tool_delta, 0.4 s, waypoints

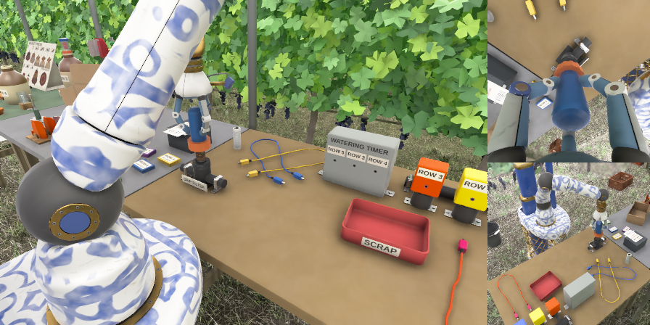R -128 288 720, 0 100 0, -42 1 -91, 34, tips 0 -23 145, 23 13 146, -22 13 147. Base. Camera 462, -1 48 88, 100 2 0

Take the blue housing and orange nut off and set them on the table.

R508525441499500513485t500528484i462478471m539478471 B500500500
